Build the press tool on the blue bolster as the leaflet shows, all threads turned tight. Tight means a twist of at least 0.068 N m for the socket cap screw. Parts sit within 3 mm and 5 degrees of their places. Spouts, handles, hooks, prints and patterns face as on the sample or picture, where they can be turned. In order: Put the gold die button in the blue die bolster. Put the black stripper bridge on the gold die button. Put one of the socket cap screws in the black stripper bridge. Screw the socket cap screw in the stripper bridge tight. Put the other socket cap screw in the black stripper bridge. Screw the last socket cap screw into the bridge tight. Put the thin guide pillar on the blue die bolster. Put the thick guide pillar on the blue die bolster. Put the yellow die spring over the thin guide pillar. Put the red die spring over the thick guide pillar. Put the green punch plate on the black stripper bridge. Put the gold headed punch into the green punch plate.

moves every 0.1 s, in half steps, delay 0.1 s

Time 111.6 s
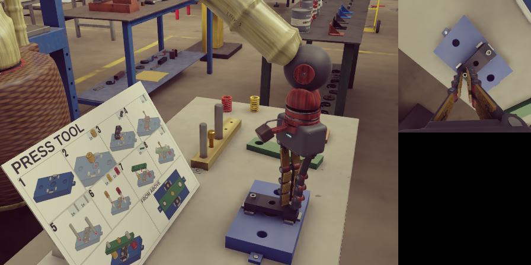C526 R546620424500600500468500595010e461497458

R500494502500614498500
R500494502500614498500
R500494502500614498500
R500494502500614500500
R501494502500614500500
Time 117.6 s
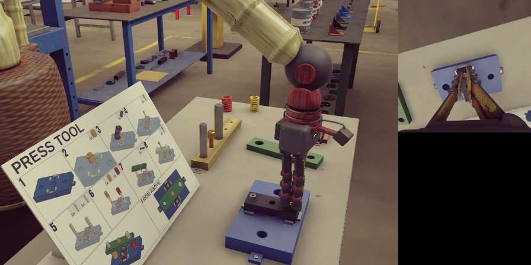C526 R547619425500600500443500418010e462497459

R498496500500594498500
R498496500500612500500
R498496500500612500500
R498496501498614500500
R498496501498614500500
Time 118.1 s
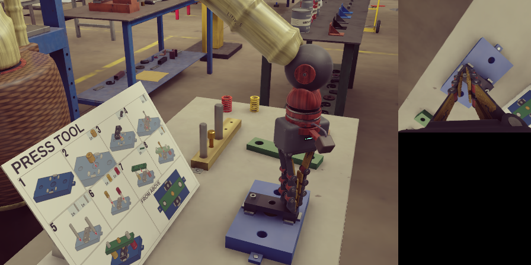C526 R547619424500600500403500478010e462497458

R498496501500614500500
R498496501500614498500
R498496501500614498500
R500496502500614500500
R500496502500614500500
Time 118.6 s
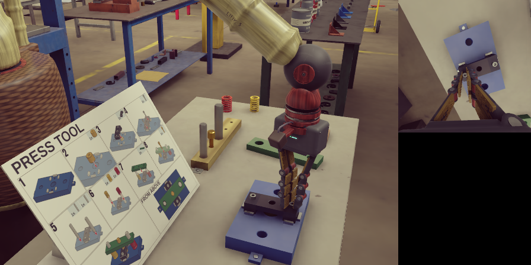C526 R546619424500600500432500573010e461497458

R500496502500614498500
R500494502500614498500
R500494502500614498500
R501494502500614498500
R501494502498614500500
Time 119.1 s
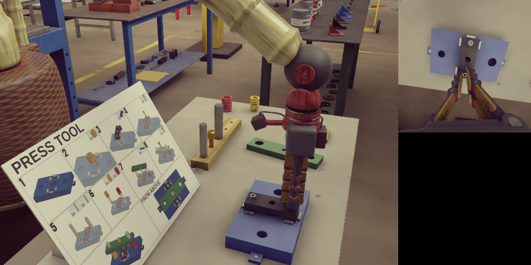C526 R546620424500600500529500596010e461497458

R501494502498614500500
R501494502499610498500
R501494502499584498500
R502494500500556498500
R502494500500540498500
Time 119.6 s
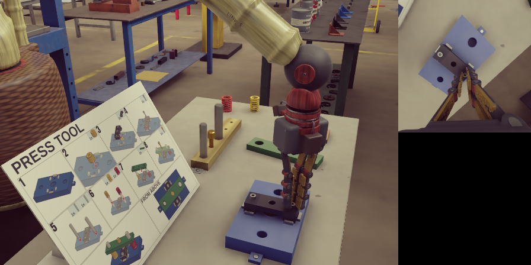C526 R546620425499600500595501532010e462497459

R502494500500538498500
R498496501500490500500
hold
hold
hold
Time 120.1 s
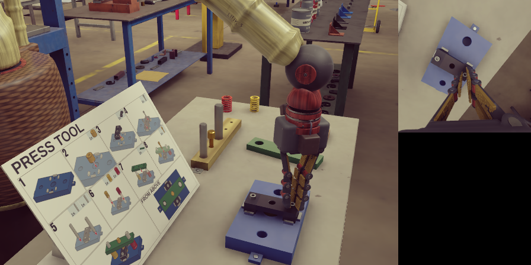C526 R546620424499600500598501521010e462497458

hold
R498496501500534500500
R498496501500562500500
R498496501500548500500
hold
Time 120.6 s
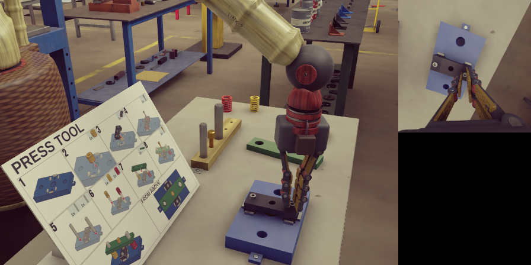C526 R546620424499600500600501495010e462498458

hold
hold
R498496501498546500500
R498496501498592500500
R498496501499610498500
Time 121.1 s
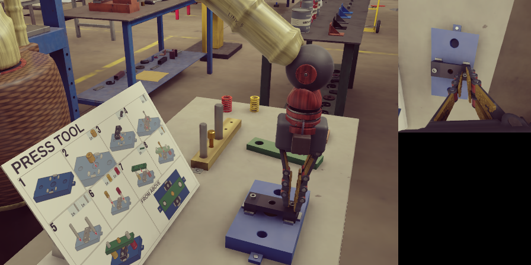C526 R546620425498600500595501469009e462498458

R496496499499606498500
R496496499500460500500
hold
hold
hold
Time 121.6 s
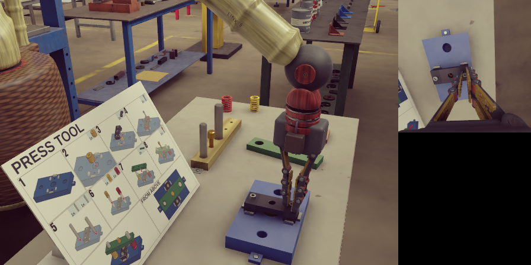C526 R546620425499600500590501457009e462497459

hold
R496496501500532500500
R496496501500560500500
R496496499500548500500
R496496499500520500500
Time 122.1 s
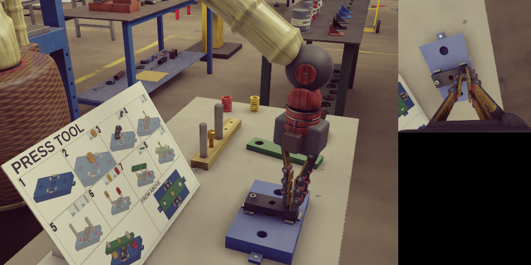C526 R546620425499600500577501437010e462497459

hold
hold
R496496501500500500517
hold
hold
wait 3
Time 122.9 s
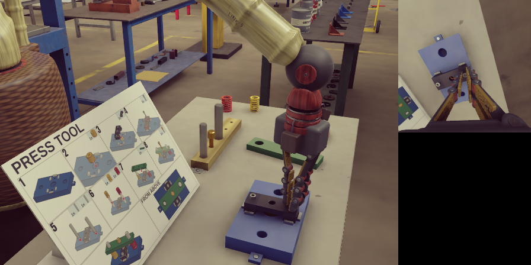C526 R546620425499600500575501434012e462497459

hold
hold
hold
R498490500498498500500
R498484501498496500500
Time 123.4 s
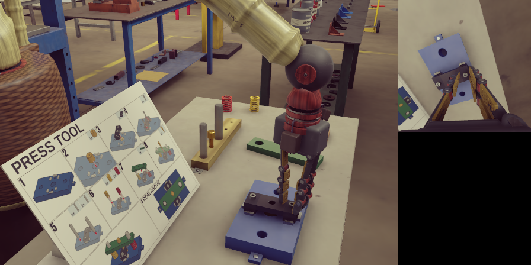C526 R546620425499600500575501434027e462497459

R495476503498488500500
R492474506498480500511
R489474512497472497500
R488476516497466497500
R485480519494462499500
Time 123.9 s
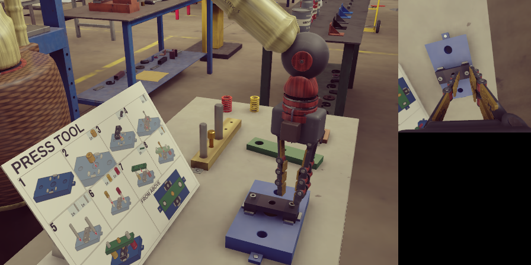C526 R545614427500600497585498448028e460491460

R485482519494462499500
R485484521494462499500
R485484519494462499500
R483488521494460501500
R483486521494460501500
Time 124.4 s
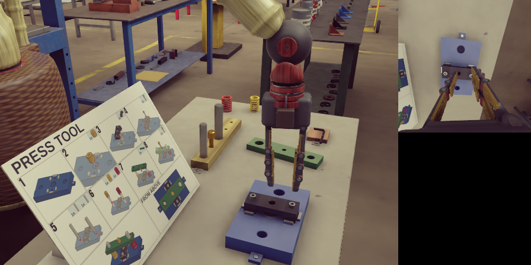C526 R541611432504600492599495485038e457481466

R483488521494462501500
R483486519494462501500
R483488521493462502500
R483488521493462502500
R485488521491462502500
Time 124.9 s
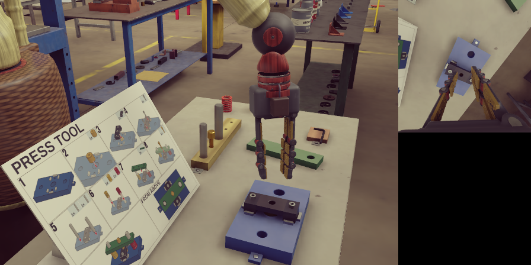C526 R537608438506599487598496520038e454474471

R483488521491462502500
R481490520491462502500
R483488519493462504500
R483488521493462504500
R483490521491462504500
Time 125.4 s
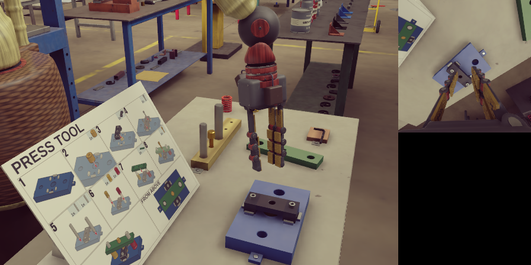C526 R534606443509598482586501550038e452469475

R483490521491462504500
R485488521491462504500
R483488521490462506500
R483490521490462506500
R483490521490462506500
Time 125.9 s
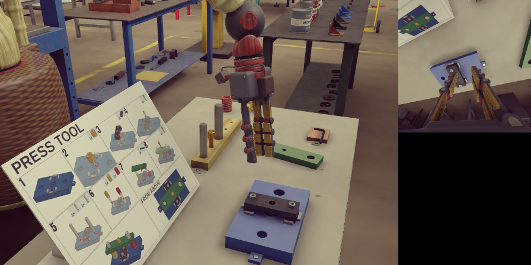C526 R530605449512597477563510577038e449464480

R483488521490462506500
R483488521488464505500
R483490521488464507500
R483490521488462507500
R483490519490462508500
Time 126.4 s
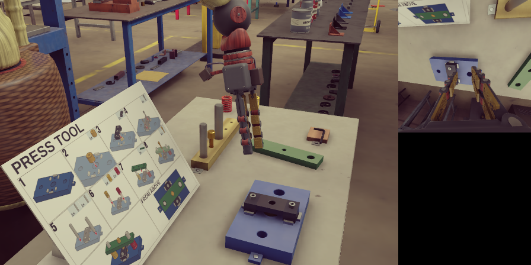C526 R526603455515595472533522592038e446460485

R483490519490464508500
R483490521487464509500
R482490523487464509500
R483490521487464509500
R483490521487464509500
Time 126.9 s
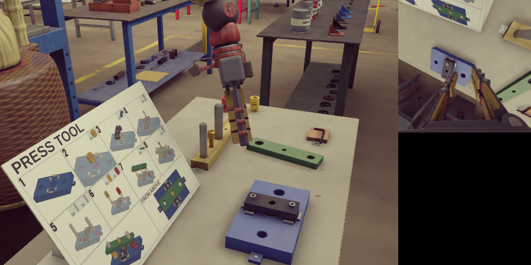C526 R522601460518593468498533594038e443456489

R481490520487464509500
R483490521487464509500
R485490521487466511500
R483490521487466511500
R483490521487464511500
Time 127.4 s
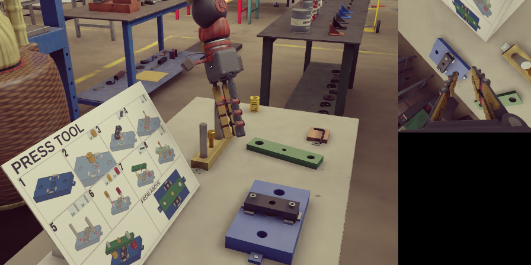C526 R518599467521590463462543582038e439453495

R481490520485464511500
R481492518485466513500
R483490521487466513500
R485492521487466513500
R485490521485466513500
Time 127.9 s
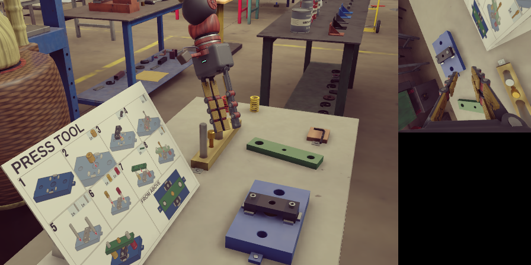C526 R514597472524588459436546561038e437451499

R483490521485466513500
R481490520485466513500
R481492520485468513500
R481492520484468515500
R485492521484468515500
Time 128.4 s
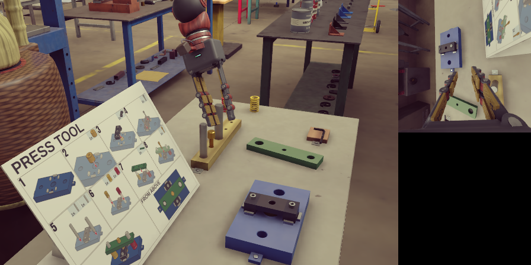C526 R510596478527584454416544531038e435450504

R485492521484468515500
R481492520484468517500
R483492521484468517500
R483492521484468517500
R483492521484468517500
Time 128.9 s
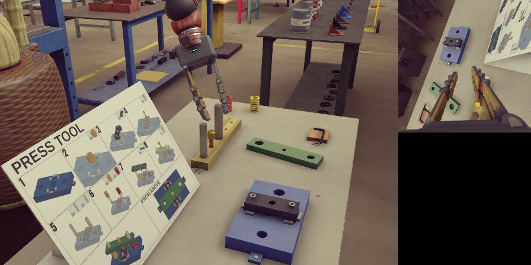C526 R506594484529581449405531495038e433448510

R483492521484470517500
R483494521484470517500
R483496521484470517500
R483498521484470517500
R481500518481470518500
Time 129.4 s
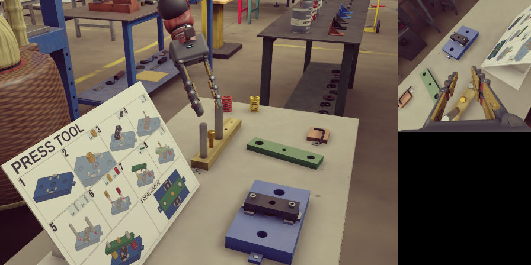C526 R503594490532578446407515467038e432448515

R484506515484474517500
R489512512487478513500
R492516506492484508500
R493514502495492505500
R494508501
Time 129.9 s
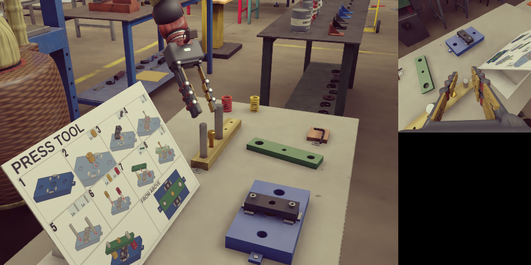C526 R500597493534575443414499448038e434450519

R496502499
hold
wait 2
R498498500
hold
hold
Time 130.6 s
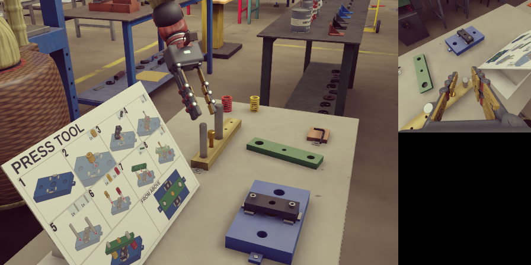C526 R500598493533575442415498448038e435451520

R499498498
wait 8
R496496499
hold
R497496497
R497496497
hold
hold
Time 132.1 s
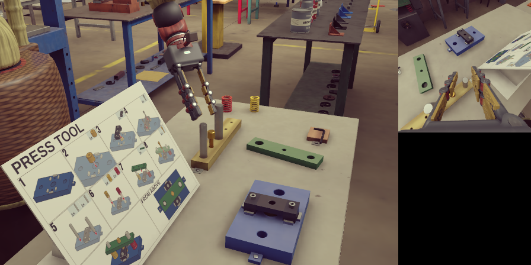C526 R500598493533575442415498448038e435451520

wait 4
R496502499
R496510499
R496522499
R496530499500498498500
R496536499
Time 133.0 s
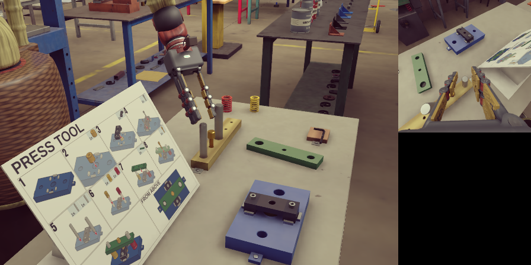C526 R500602493533575442415498448038e436454521

R494540499
R496538499502500499500
R496534499502500499472
R494526499500500498500
R496514499
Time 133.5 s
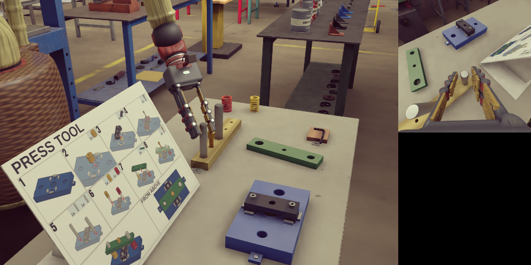C526 R500612493534575443415500448038e441462522

R496504499
hold
hold
hold
R498492500
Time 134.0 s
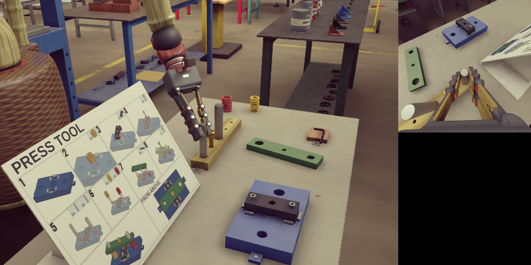C526 R499614493535574443415500448019e442464522

R499482498
R499464498
R499450496
R503436486500498500500
R509430471500496500500
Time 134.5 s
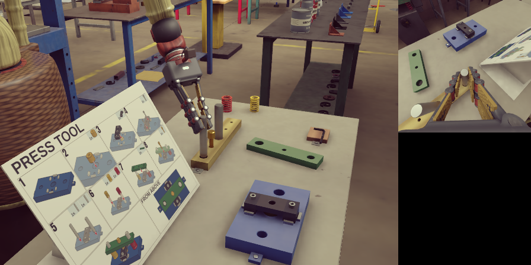C526 R500607492535575443415500447019e439459521

R516436448500496500500
R523448427500496500500
R530464410500494500500
R532478401498492500500
R532488399498492500500
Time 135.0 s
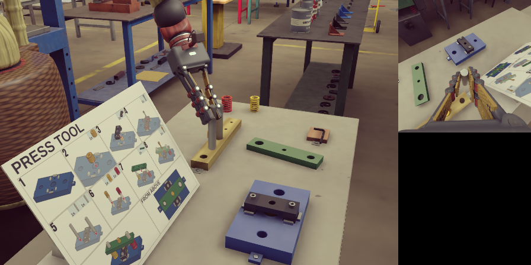C526 R506595475537575446418500443019e434449509

R532492399500492500500
R532496399500494498500
R533500397499494498500e521518437
R533502397498492500500e524524436
R535504397498492500500e522528435
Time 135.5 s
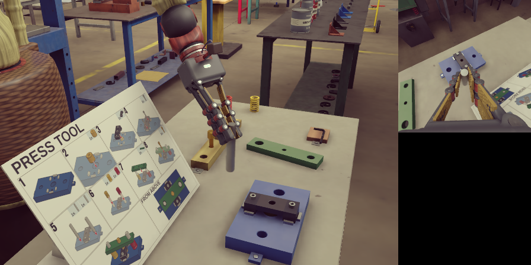C526 R516594448541575448422500438019e436451491

R532506399500492500500e518530434
R532508399500492498500e520534435
R531512403499494498500
R528518408498494500500
R523518427498494500500
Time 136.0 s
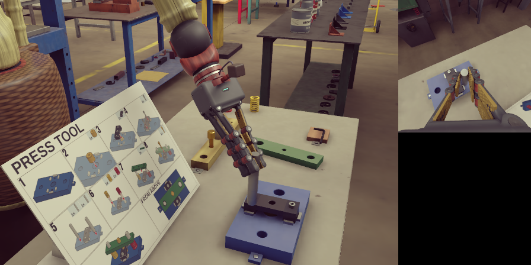C526 R525598421544575451426499433019e440457474

R517520446
R506518473499498498500
R502514490
R498510500
R498506501
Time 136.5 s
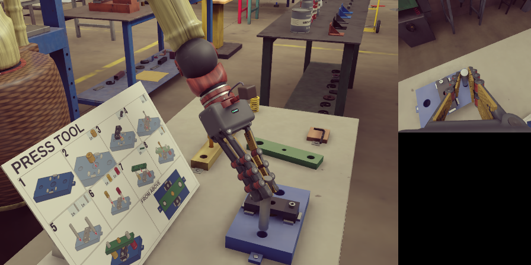C526 R529604411546575452428499431019e442465467

R498504501
hold
hold
hold
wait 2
R496496499
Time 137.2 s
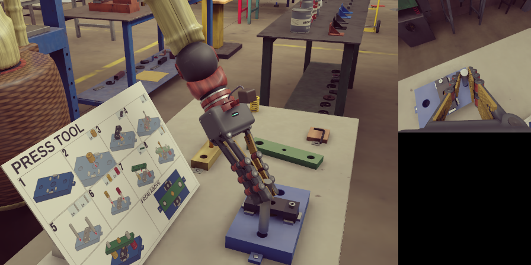C526 R529605411545575452428499431019e443466466

R496498501
R496502501500500498500
R496504501
R494506501
R494506501
R496508501
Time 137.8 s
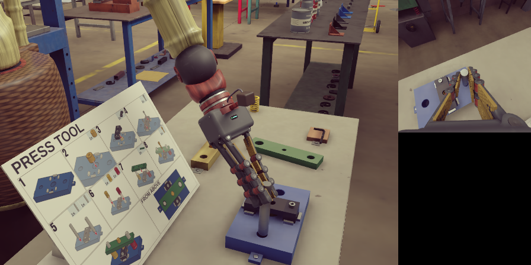C526 R529607411546575452428500431019e443468466

R498508501
R498508501
R498514501
R498518501
R498522501
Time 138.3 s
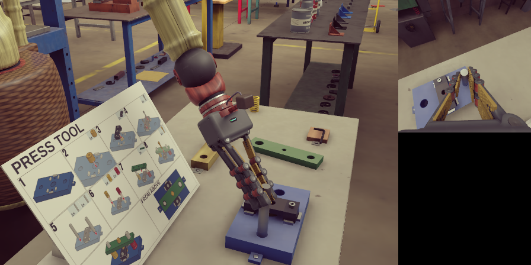C526 R528608411546574451428499431019e444469466

R498498500500500500500
hold
hold
hold
hold
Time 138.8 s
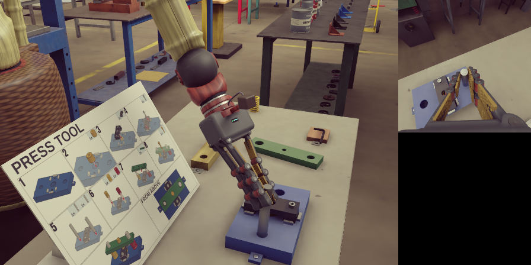C526 R529608411546574451428499431019e444469466

hold
R495498503502498500500
R495502503504498499500
R493508504
R493514504504500501500
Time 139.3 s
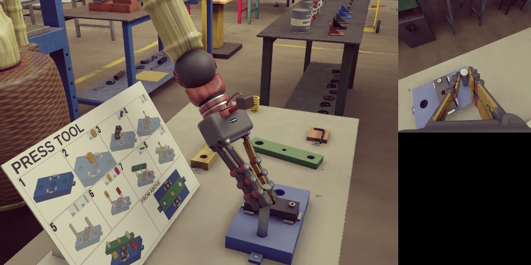C526 R529608411547574451428500431019e443469466

R494522507
R494530507505500503500
R492538506
R490542506
R490548508507500504500
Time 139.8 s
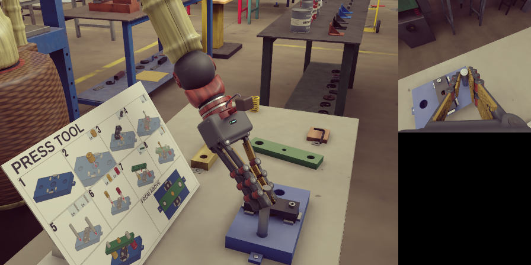C526 R529609411547573451428500431019e444471466

R490548508
R490548508
R487548509507498504500
R487542509
R487540509
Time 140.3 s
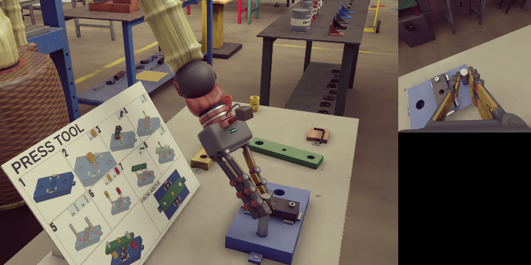C526 R529614411547574451428500431019e445475465

R487542509
hold
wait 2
R487544509509498506500
R487546509
R486550509
